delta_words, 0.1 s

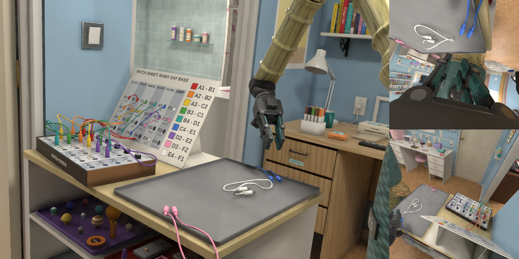R 253 275 1110, 8 57 -82, 99 0 10, 22. Base. Camera 1217, 2 23 97, 100 -8 0

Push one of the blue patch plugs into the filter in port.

R right 4 down 45 tipnear 2 ccw 1 tipright 1 B500500500
